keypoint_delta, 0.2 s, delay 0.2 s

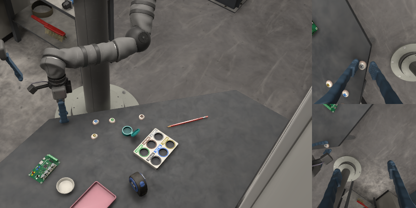R -463 1052 879, 0 100 0, -96 0 -29, 124. L -263 1235 868, 5 97 -23, -24 23 94, 28. Camera 2048, 6 79 61, 100 -7 0

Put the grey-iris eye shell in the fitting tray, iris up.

L492519531516488435514463445
